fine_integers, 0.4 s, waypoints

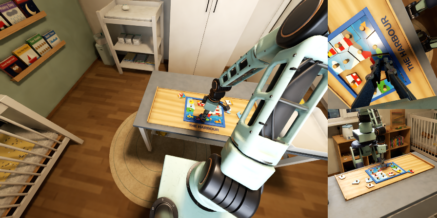R 434 -36 51, 0 0 -100, -96 27 0, 10. Base. Camera -11 149 727, 54 11 -83, 20 -98 0
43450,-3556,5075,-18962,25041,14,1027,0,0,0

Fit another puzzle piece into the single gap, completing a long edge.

43388,-3625,4424,-18949,25048,11,0,-3,1,-2
